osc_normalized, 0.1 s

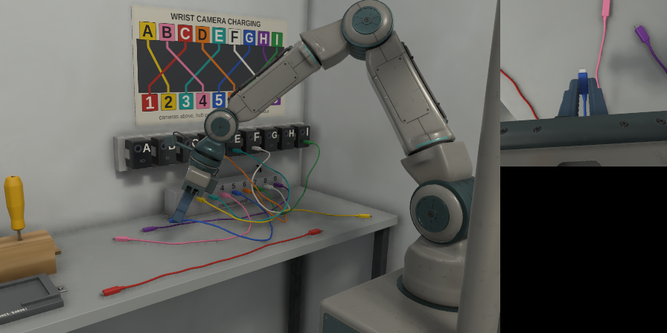R 511 315 80, 25 35 -91, 83 -55 2, 12. Camera -347 766 401, 78 -59 -21, -60 -80 2

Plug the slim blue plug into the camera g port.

[-0.081, -0.113, 0.046, -0.003, 0.005, -0.054, 1.00]
